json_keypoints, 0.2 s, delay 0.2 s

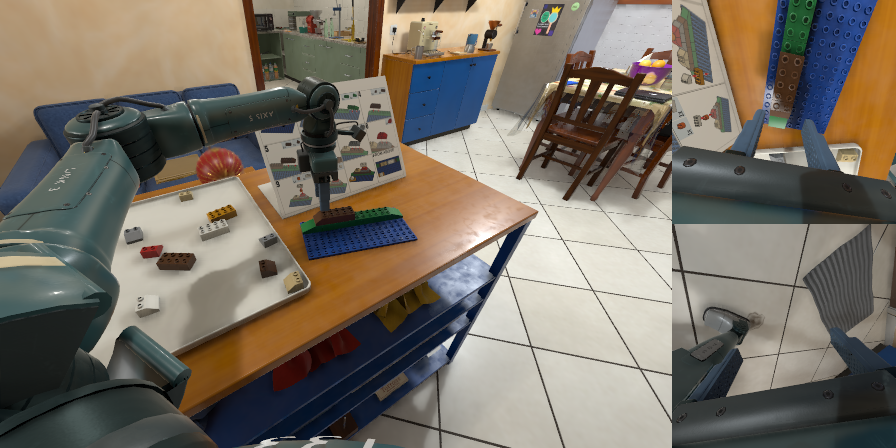R 6 -339 481, -43 0 -90, -69 -64 33, 110. L 533 328 954, 2 0 -100, -73 -68 -1, 46. Base. Head 30 39. Camera 104 43 1293, 67 39 -63, 50 -86 0
{"right": {"points": [57.7, -338.9, 589.4, 50.6, -297.2, 459.7, -39.1, -380.8, 502.8]}, "left": {"points": [530.9, 327.7, 1073.7, 508.5, 305.2, 953.3, 557.0, 350.7, 954.1]}, "base": [0.0, 0.0, 0.000], "head": [0.527, 0.676]}

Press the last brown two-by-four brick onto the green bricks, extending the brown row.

{"right": {"points": [57.7, -338.8, 589.4, 50.5, -297.1, 459.6, -39.2, -380.7, 502.8]}, "left": {"points": [440.3, 401.3, 1077.1, 414.1, 381.1, 957.0, 466.7, 421.7, 957.1]}, "base": [-0.1, 0.0, 0.000]}
